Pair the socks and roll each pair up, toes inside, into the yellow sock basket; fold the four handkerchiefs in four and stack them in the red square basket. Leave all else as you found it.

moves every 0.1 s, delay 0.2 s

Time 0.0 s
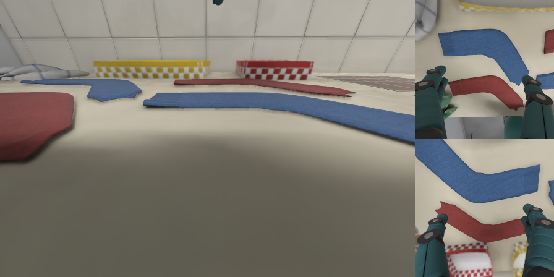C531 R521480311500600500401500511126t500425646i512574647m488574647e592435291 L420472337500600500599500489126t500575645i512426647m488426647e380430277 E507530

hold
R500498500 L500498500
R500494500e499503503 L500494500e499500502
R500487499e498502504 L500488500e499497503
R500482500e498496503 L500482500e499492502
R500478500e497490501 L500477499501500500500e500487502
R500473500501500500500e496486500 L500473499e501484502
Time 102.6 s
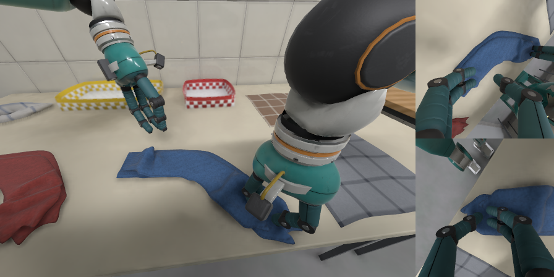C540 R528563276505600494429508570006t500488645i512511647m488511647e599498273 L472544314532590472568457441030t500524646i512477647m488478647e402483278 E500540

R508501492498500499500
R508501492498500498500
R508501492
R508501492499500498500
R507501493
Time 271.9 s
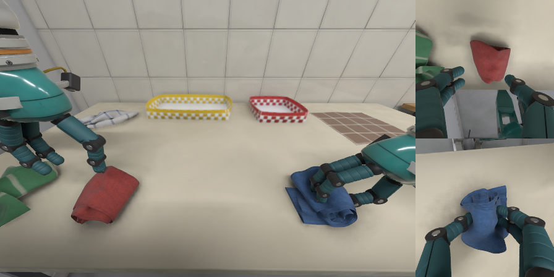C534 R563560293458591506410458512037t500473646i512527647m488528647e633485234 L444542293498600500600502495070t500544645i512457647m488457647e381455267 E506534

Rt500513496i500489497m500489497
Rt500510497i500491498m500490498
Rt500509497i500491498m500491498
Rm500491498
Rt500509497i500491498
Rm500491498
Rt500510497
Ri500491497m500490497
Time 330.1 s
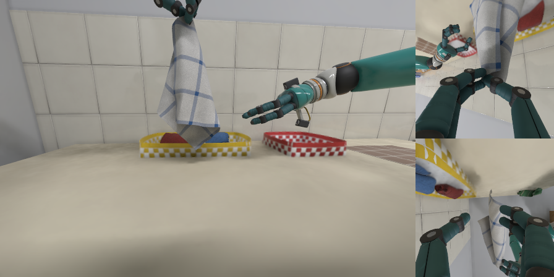C512 R529502343407537502498500400051t500466646i512534647m488533647e621476278 L488454331546562563419500559000t500505643i512494645m488495645e392442284 E497512

hold
hold
hold
hold
hold
hold
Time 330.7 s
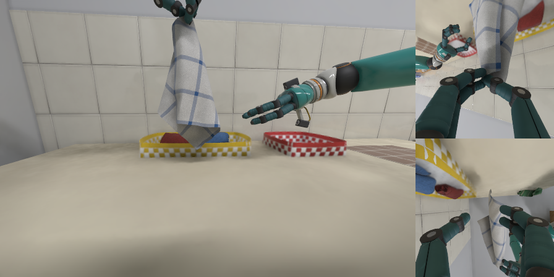C512 R529502343407537502498500400051t500466646i512534647m488533647e621476278 L488454331546562563419500559000t500505643i512494645m488495645e392442284 E497512

hold
hold
R499500498 L499501498500503500500
R499499496e501502499 L498501496500507500500
R499499495500500499500e503503496 L497501495500510500500
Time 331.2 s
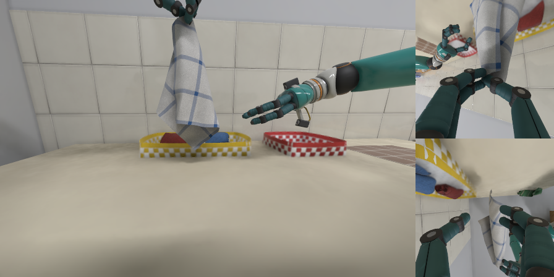C512 R529502343407537502498500400051t500466646i512534647m488533647e621476278 L489454331547562563420500559000t500505643i512494645m488495645e392442284 E497512

R499499494499501499500e503503496 L497500495500511500500
R499498494e503501496 L497501494500512500500
R499498494e503501496 L496501493500513500500
R498498493500501500500e504503494 L496502493500514500500
R498498492e504502494 L496502493500515499500
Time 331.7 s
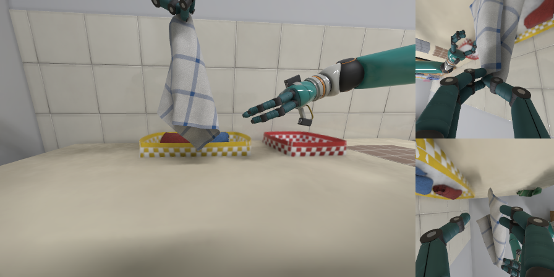C512 R528498342408538502498499400051t500466646i512534647m488533647e623473279 L488451329557562553432500573000t500505643i512495645m488495645e387441282 E497512

R499498492500501500500e504501494 L497502492500516500500
R499498492499501499500e505501493 L496502492500516500500
R498498492499501499500e505501493 L496502492500517500500
R498497491e505500493 L496502492500517500500
R498497491500501500500e504500494 L496502491500517500500
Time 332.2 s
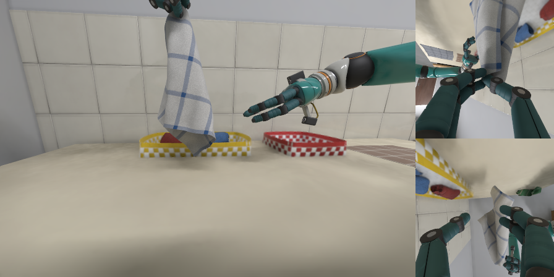C512 R527497337408539504496498400051t500466646i512534647m488533647e625474275 L486452324570562535455500589000t500505643i512495645m488495645e383446279 E497512

R499498491e504500494 L497502491500518500500
R498497491500501500500e504500494 L497502492500518500500
R498498491499501500500e503500495 L496503492500517500500
R498498492e503500495 L496502492500517500500
R499498492499501499500e503501495 L497502492500516500500
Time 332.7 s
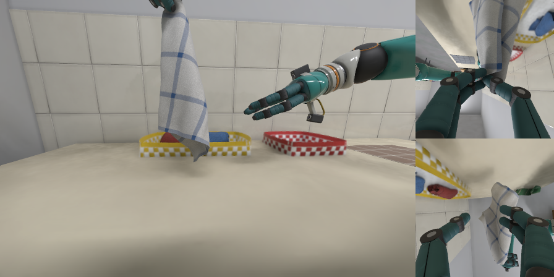C512 R526495333408539505494498400051t500466646i512534647m488533647e627473272 L484453319578562511486500599000t500505643i512495645m488495645e382452281 E497512

R499497492e503501495 L497503492500516500500
R498498492500501500500e502501496 L497503492500515500500
R498498493500501500500e503500495 L498501493500514500500m500514494
R499498493e502500496 L498502494500514500500
R499498493e502502496 L498502494500513501500
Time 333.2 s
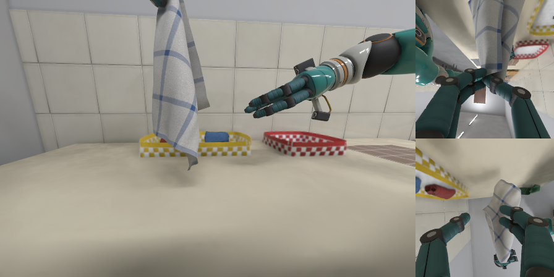C512 R525494328409540506492497400051t500466646i512534647m488533647e629474270 L482454314578562488515500599000t500505643i512495644m488495645e385457284 E497512

R499499494499501500500e502502496 L498502494500511501500t500483491i500513494
R499499495e502499497 L499501495500510500500
R499498496e501498498 L498500496500509500500
Re501498499 Lm500514493
R500500499 L500500499
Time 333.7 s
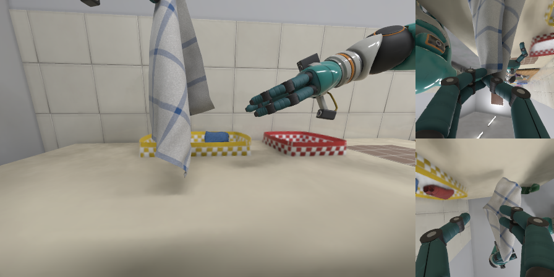C512 R525494325409541507491496401051t500466646i512534647m488533647e630474268 L481455311573562472536500593000t500505643i512496645m488496645e389459289 E497512

hold
hold
hold
hold
R499500500500501500500
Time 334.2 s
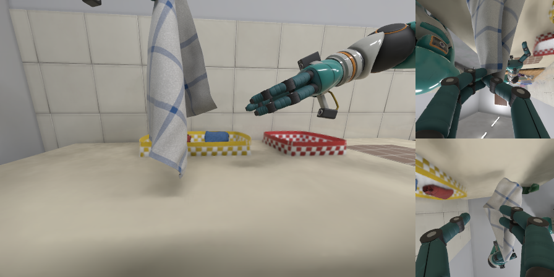C512 R525493325409540507491496401051t500466646i512534647m488533647e630473267 L481455311572562470539500592000t500505643i512496645m488495645e391459290 E497512

R494498496501503500500
R489495491501504499500
R486494490501505500500
R485495490501505500500
R486495490501505500500
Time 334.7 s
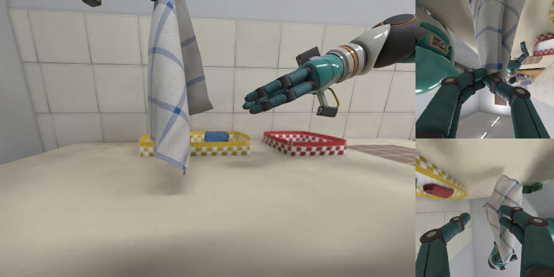C512 R521492322410541511486497401051t500466646i512533647m488533647e631471267 L481455311572562470538500592000t500505643i512496645m488495645e391459290 E497512

R486495490501505500500t500501500i500498500m500499500
R486496491501506499500
R485496492501505500500i500499500
R485498495501503500500t500504499i500497499m500496499
R485500498500502500500t500503500m500497500
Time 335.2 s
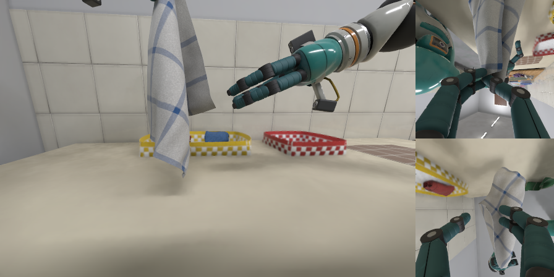C512 R514490318411541521476499403049t500466646i512532647m488533647e630465267 L481455311572562470538500592000t500505643i512496645m488495645e391459290 E497512

R485501501500502500500t500505499i500495499m500496499
R486503502t500501500i500498500m500499500
R485503502500501500500t500504500i500497500m500497500
R485503502t500500501i500501500m500500501
R485503502500501500500t500504500i500498500m500497500
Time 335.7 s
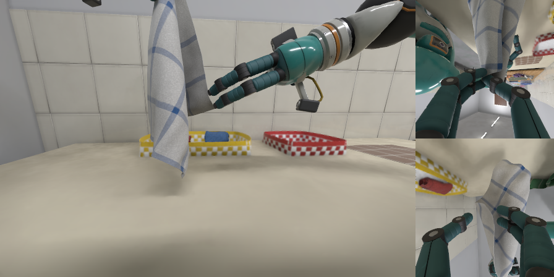C512 R506490317412541525473500404041t500470645i512528646m488529646e627465274 L481455311572562470538500592000t500505643i512496645m488495645e391459290 E497512

R487502503500502500500t500499500i500500501m500499500e489506513
R492502502e493502508
Rm500501500
R500500500
hold
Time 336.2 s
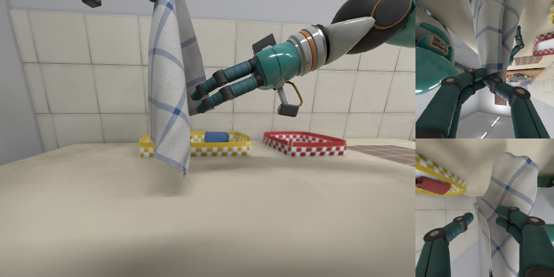C512 R500492318413541526471500404039t500471645i512528647m488527647e622469280 L481455311572562470538500592000t500505643i512496645m488495645e391459289 E497512

Ri500500499
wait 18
Rt500501500i500499500m500498500
Rt500503500i500498500
Rt500501500i500500501m500499500
Rt500504499i500497500m500497499
Rt500501500i500499500m500499500
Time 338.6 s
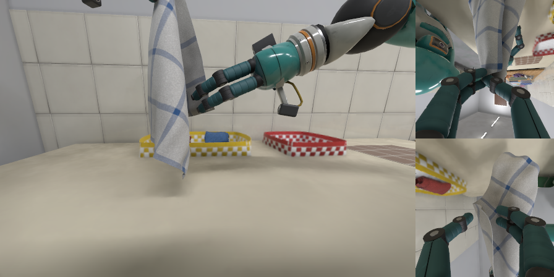C512 R500492319413541526471500404037t500472645i512527646m488527647e622469280 L481455311572562470538500592000t500505643i512496645m488495645e390459289 E497512

Rt500502500i500498500m500498500
Rt500508498i500494498m500494499
Rt500500501i500499500m500500501
Rt500507499i500494499m500495499
Rt500498501i500500501m500501500
Rt500500501m500499500
R500499500t500501500i500500501m500499500
Rt500500501m500500501
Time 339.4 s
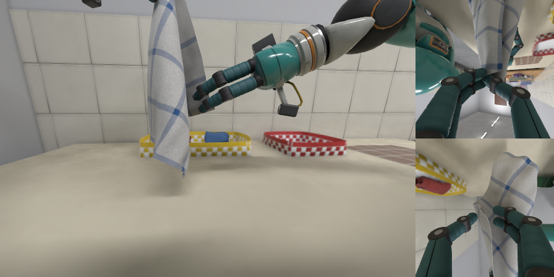C512 R500492319413541526471500404026t500479645i512522646m488522646e622469280 L481455311572562470538500592000t500505643i512496645m488495645e390459289 E497512

Rt500504499i500497500m500498500
Rt500501500i500499500m500500501
Rt500502499i500498499m500498499
Rt500508497i500494498m500494498
Rt500499500i500499500m500499500
Rt500505499i500496499m500496499
Rt500497502i500502501m500502501
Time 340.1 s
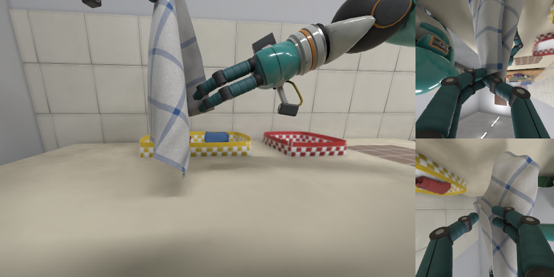C512 R500491319413541526471500404021t500482644i512519646m488520646e622469280 L481455311572562470538500592000t500505643i512496645m488495645e390459289 E497512

Rt500501500i500499500m500499500
Rt500498501i500501501m500501501
Rt500501500i500499500m500499500
R500499500t500508497i500494498m500494498
Rt500499500i500500501m500500501
Rt500501500i500499500m500499500
Rt500506499i500495499m500495499
Rt500501501i500497500m500496500
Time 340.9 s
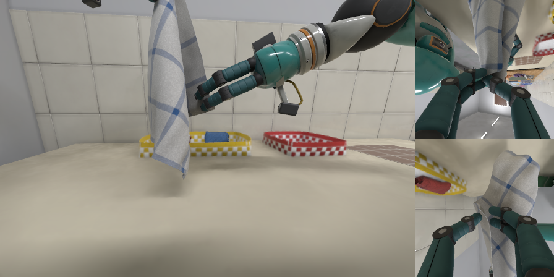C512 R500491319413541526471500404013t500486644i512515646m488516646e622468280 L481455311572562470538500592000t500505643i512496645m488495645e390459289 E497512

Rt500502499i500497499m500497499
Rt500497502i500502501m500502501
Rt500501500i500499500m500499500
Rt500497501i500502501m500502501
R499500500t500501500i500499500m500499500
Rt500508497i500494498m500494498
Rt500502501i500498501m500497501
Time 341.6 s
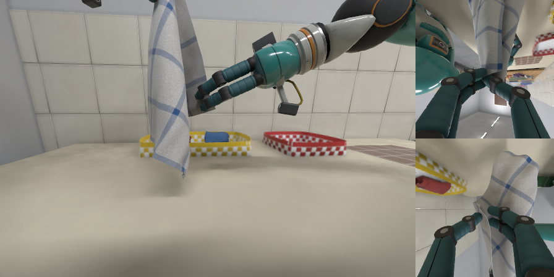C512 R500491319413541526471500404010t500487645i512513646m488514646e622468280 L481455311572562470538500592000t500505643i512496645m488495645e390459289 E497512

Rt500504499i500496499m500496499
Rt500496502i500502501m500502501
Rt500502501i500496501m500496501
R500499500i500497501m500497501
Rt500504500m500496500
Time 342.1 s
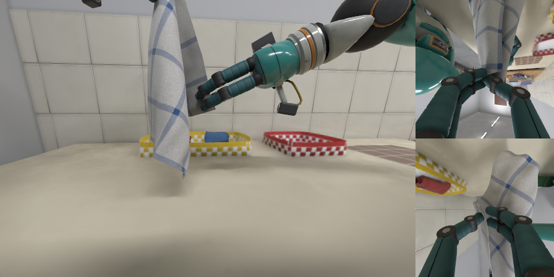C512 R499491319413541526471500404003t500490645i512510646m488510646e622469281 L481455311572562470538500592000t500505643i512496645m488495645e390459289 E497512

Rt500505500i500494500m500494500
hold
Rt500505500i500494500m500495500
Rt500504498i500496498m500496498
Rt500512494i500489495m500490495
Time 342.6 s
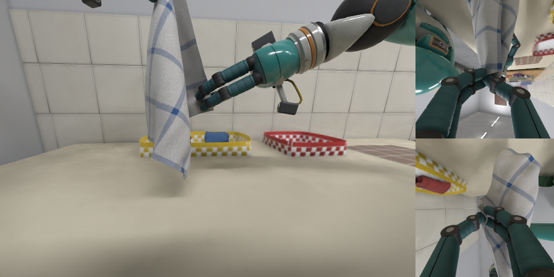C512 R499491319413541526471500404000t500493646i512506648m488505648e622468281 L481455311572562470538500592000t500505643i512496645m488495645e390459289 E497512

Rt500519490i500484492m500485493
Rt500522488i500482491m500483492
Ri500482491
hold
Rt500520489
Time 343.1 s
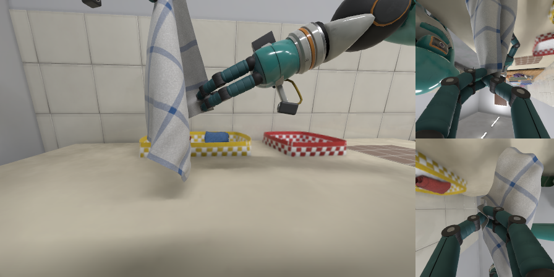C512 R499491319413541526471500404000t500495646i512505648m488503647e622468281 L481455311572562470538500592000t500505643i512496645m488495645e390459289 E497512

hold
hold
R504497498499499496500 L499502498500498501500
R507494496498498493500 L498505497500496502500
R508493494498497491500 L497506496500495503500
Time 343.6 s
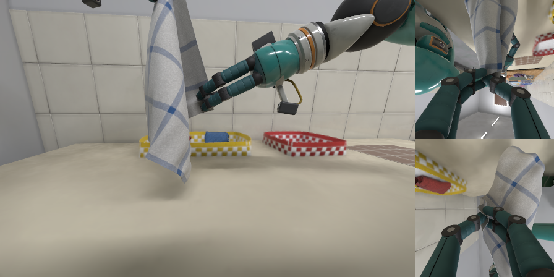C512 R500491318413541526471500404000t500495646i512505648m488503647e622468281 L481455311572562470538500592000t500505643i512496645m488495645e390459289 E497512

R508494494498497491500 L497506495500495503500
R508493495498498491500 L497506496500495503500
R508493495498498491500 L497506496500495502500
R508493495498497490500 L496506496500495502500
R508493495497497490500 L497505496500495503500
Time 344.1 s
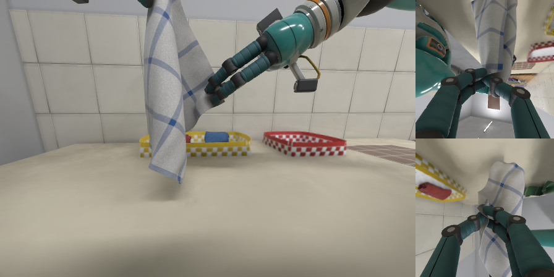C512 R504488315420556521475500403000t500495646i512505647m488503647e622461280 L479458308571566477529502596000t500505643i512496645m488496645e387459286 E497512

R508493495497498491500 L497505496500495503500
R508494495498498491500 L498505496501495503500
R507493494498498491500 L497506495501495503500
R507492493498498491500 L498506494500495503500
R507492492498498491500 L499506494500494503500
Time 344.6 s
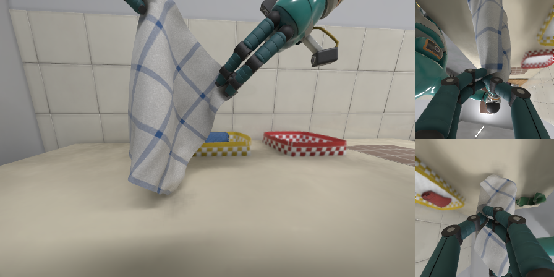C512 R509485312430570515480500402000t500495646i512504647m488503647e621456281 L478461306570570484520502598000t500505643i512495645m488496645e383457282 E497512

R507492491498497490500 L500506493500494504500t500483490
R507491489498498490500 L501506492499494504500
R506490489499498491500 L501506492499494504500
R506490488499498491500 L501506492500495505500
R506490488498498491500 L502506492500495505500
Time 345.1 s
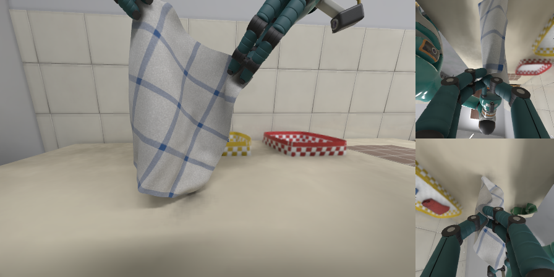C512 R513480307443581510483500401000t500495646i512504647m488503647e617451284 L477465303566574491509504600000t500505643i512495645m488496645e380455278 E497512

R506490488498498490500 L502506492500494505500
R506490488498498490500 L502506492499494504500
R506490488498498491500 L501507491499494504500
R506491489499498491500 L501507491500494504500
R506491489499498491500e490486504 L502506492500494505500
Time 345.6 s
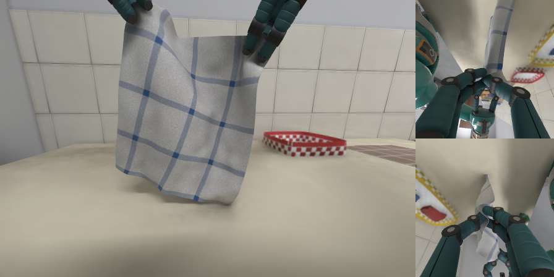C512 R517475300457590505487500401000t500495646i512504647m488503647e613446287 L478468299561579497498505600000t500505643i512495645m488496645e379452277 E497512

R506491488498498490500 L502506492499495505500i500514493
R507490488498497490500 L502506492499495504500
R506491489499498491500 L501506492500495504500
R503494493499499495500 L501503495500496503500
L501501498
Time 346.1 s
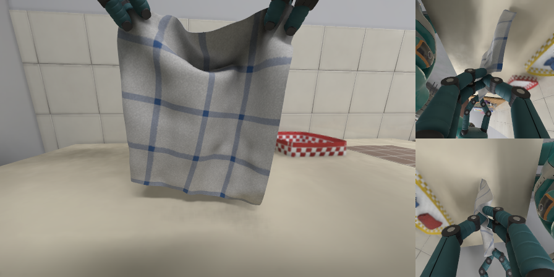C512 R520474292473596502491499400000t500495646i512504647m488503647e607443287 L478476293554584502488505599000t500505643i512495645m488496645e379453276 E497512

hold
hold
hold
hold
hold
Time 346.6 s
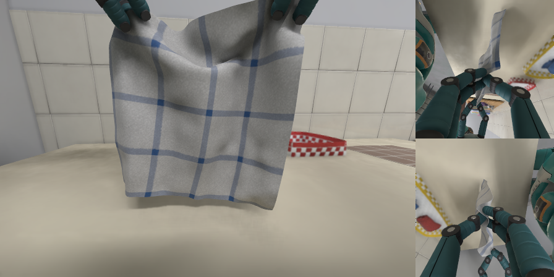C512 R521473291476597501491499400000t500495646i512504647m488503647e605441288 L479476292552585504485505599000t500505643i512495645m488496645e380452276 E497512

R501501507 L500501507
R502501514 L501502514
R502502520500500499500 L501504519500499500500
R502502522 L501504521500498501500
R503502525500499499500 L501503524
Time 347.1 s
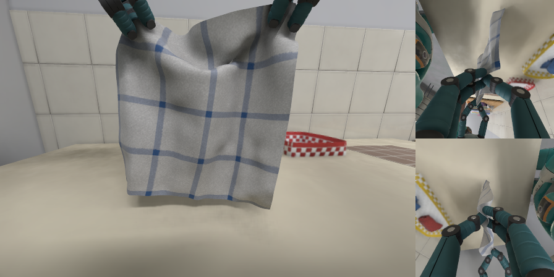C512 R521473295476597501491499400000t500495646i512504647m488503647e605442288 L479477296552585503485505599000t500505643i512495645m488496645e380452278 E497512

R503502527 L501503526500499501500
R503503529e497503503 L501505528
R503503529501500499500 L502505529500498500500
R503502530 L502504529500498500500
R503502531501499499500 L501504529500498501500
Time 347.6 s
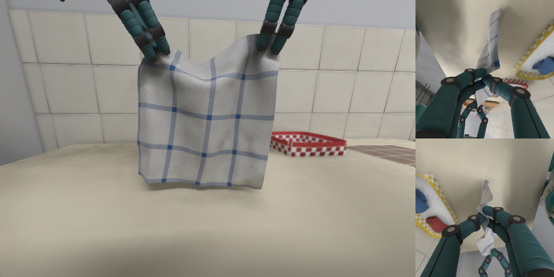C512 R523471311477597500493498400000t500495646i512504647m488503647e604441293 L480476311551586504483506598000t500505643i512495645m488496645e385452283 E497512

R503503531 L501505530500498501500e510500509
R503503530 L502504530
R503503529500500499500 L502504528500498500500
R503503527 L501505526500498501500
R503502525501499499500 L501504525
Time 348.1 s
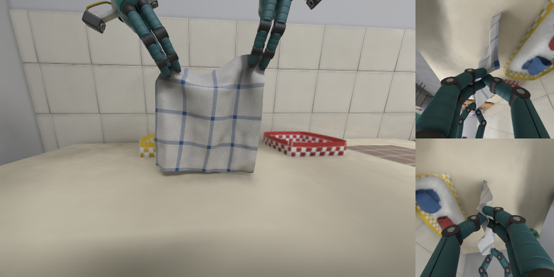C512 R525472327478598500494499400000t500495646i512504647m488503647e600444297 L481478327550586505480506598000t500505643i512495645m488496645e391453289 E497512

R503501523 L501503523500499501500
R502501520 L501502520
R501501516e495498502 L501502516500499500500
R501501509 L501502509
R500500503 L500501502501499500500
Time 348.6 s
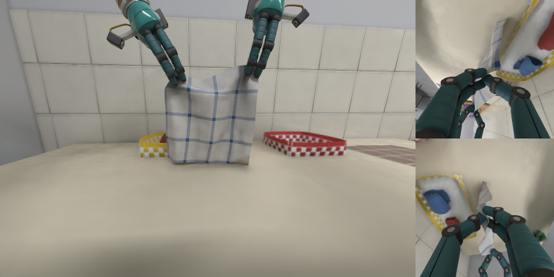C512 R526473340479598500495499400000t500495646i512504647m488503647e595445300 L481480339549587505478507597000t500505643i512495645m488496645e397455293 E497512

hold
hold
hold
hold
hold
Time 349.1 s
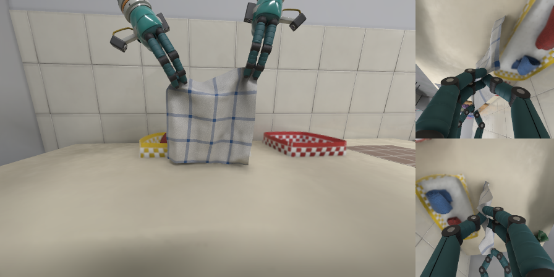C512 R526477339479598501494500400000t500495646i512504647m488503647e594448298 L481484339549587506477506597000t500505643i512495645m488496645e397458293 E497512

hold
hold
hold
hold
hold
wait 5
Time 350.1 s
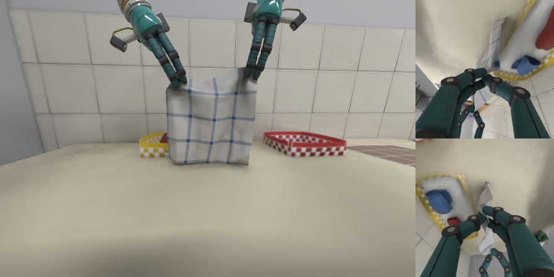C512 R526477339479598501494500400000t500495646i512504647m488503647e594448298 L481484339549587506477506597000t500505643i512495645m488496645e397458293 E497512

hold
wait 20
R500502495 L500502495499495501500
R500504490500499500500 L500504490498489501500
R501505487 L499505487498487501500
R501505487500499500500 L499506486498487501500
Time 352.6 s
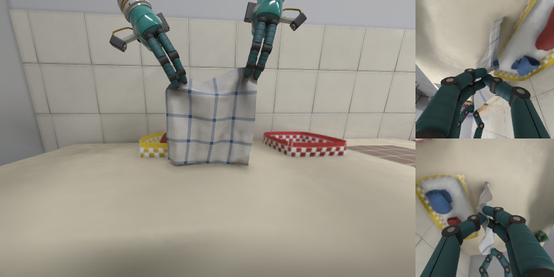C512 R526477339479598501494500400000t500495646i512504647m488503647e594448298 L481484338549587507475506597000t500505643i512495645m488496645e397458293 E497512

R500507488 L500507487499487501500
R500508488500499500500 L500508487498488501500
R500509488500499499500 L500509487498491502500
R500511488 L500511487498495503500
R500513487499500499500 L500513487498497503500
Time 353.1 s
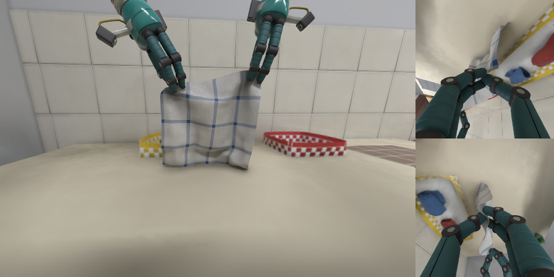C512 R526480332479598501496500400000t500495646i512504647m488503647e598450296 L481487331544588516452508588000t500505643i512495645m488496645e392457289 E497512

R500514487499500499500 L500514488498498502500
R500514487500500499500 L500515488499497502500
R500515488500499499500 L500515487499497503500
R500514487500499499500e505502497 L500514487498497503500
R500514487e506501496 L500514487498497503500
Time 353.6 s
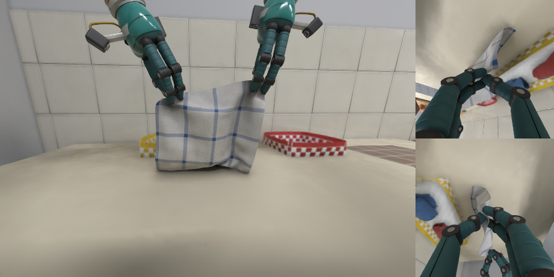C512 R526487325481598501496500400000t500495646i512504647m488503647e602452294 L481494324539591516446508584000t500505643i512495645m488496645e391458288 E497512

R500514487500500499500 L500515487498497503500
R500515487499500498500 L500515488498498502500
R500514488 L500514488498498502500
R499515488500500499500 L500514487499497503500
R500514487 L500514487499497503500
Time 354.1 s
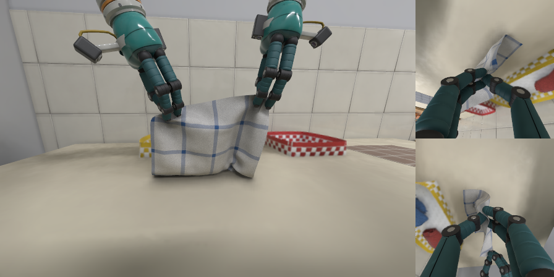C512 R526492320484599500498500400000t500495646i512504647m488503647e605450295 L481499319533593516441508580000t500505643i512495645m488496645e391456289 E497512

R500514486500499499500 L500515488498497502500
R500514487 L500515487498497502500
R500514489500500499500 L500514488499497503500
R500509493500500499500 L500508492
R500503497
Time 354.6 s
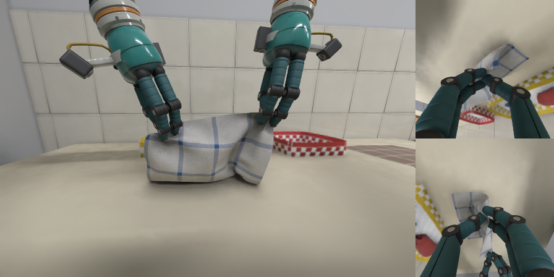C512 R526499313485599500498500400000t500495646i512504647m488503647e606453295 L481507312528595515436507576000t500505643i512495645m488496645e392458290 E497512

L500500500
hold
hold
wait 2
R498503507499499500500 L499503505499499501500e502497501
R496507513 L497506510498498503500
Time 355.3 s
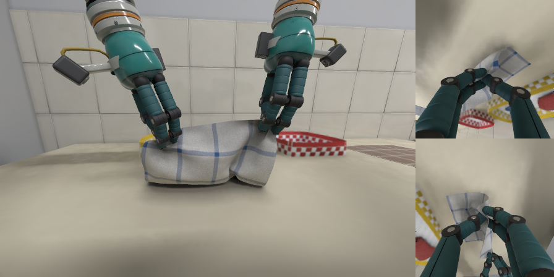C512 R526502311486599500498500400000t500495646i512504647m488503647e607454295 L481509310527595515435506576000t500505643i512495645m488496645e392459291 E497512

R495509515498499499500 L497507512497498504500
R496509515498499499500 L497507512497498503500
R496508515499499500500 L497506512498497503500
R496508514499499500500 L496507512498497504500
R496509514499498500500 L497507512498498504500
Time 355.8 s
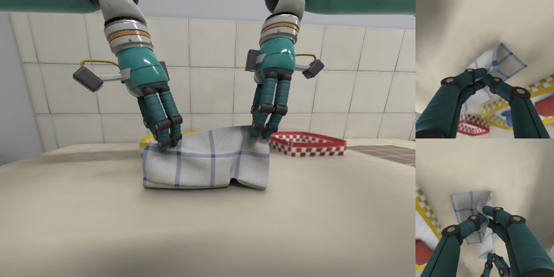C512 R524509316487599497500497400000t500495646i512504647m488503647e603460295 L479515314522597511433506574000t500505643i512495645m488496645e394462291 E497512

R496510515499499499500 L497508511498498503500
R496511514499499499500 L498508510498498503500
R497512512498499499500e492503505 L498510510499498503500
R497514512498499498500 L499510510499498503500
R497514512 L499511509498498503500
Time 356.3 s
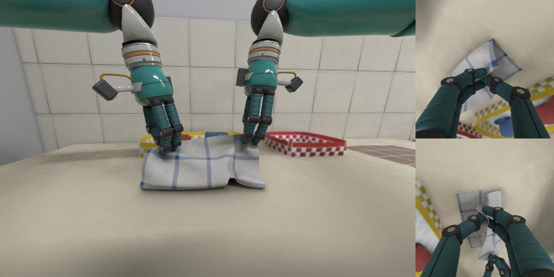C512 R522514324488599495502495400000t500495646i512504647m488503647e598464298 L477520320515599508429505571000t500505643i512495645m488496645e397464294 E497512

R497515512499500499500 L498511509498498503500
R498515512498500498500 L499512508498498503500
R498515512498499498500 L499512509499498502500
R498515512498499498500 L499512509499498502500
R497515511 L499511509498498503500
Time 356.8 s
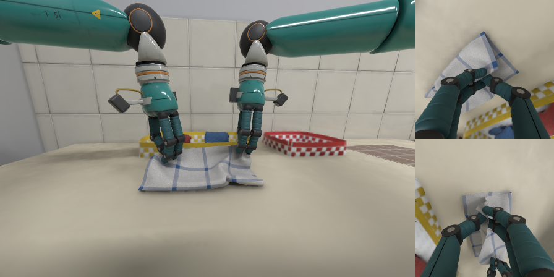C512 R521518332491599491503491400000t500495646i512504647m488503647e593463304 L477522326509599506426503567000t500505643i512495645m488496645e402463297 E497512

R497514511499500499500 L499510508498498503500
R499509507499499499500 L500506505
hold
R500500499500500500500 L499500500
hold
